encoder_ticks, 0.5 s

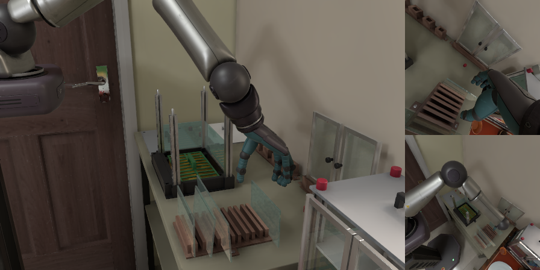R joints 18 65 -32 78 -100 -41 89, 568 -316 145, -15 0 -99, 99 0 -15, 75, tips 15 2 125, 21 90 126, 4 94 125, -12 94 122, -27 92 108. Torso joints 838. Base. Camera 245 -941 506, 27 90 -35, 96 -29 -1
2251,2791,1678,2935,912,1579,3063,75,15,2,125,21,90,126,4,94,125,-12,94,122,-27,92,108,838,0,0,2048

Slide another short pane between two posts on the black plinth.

2332,2800,1800,2982,1173,1615,2743,33,15,22,125,21,66,126,4,70,125,-12,70,122,-27,69,109,838,0,0,2048
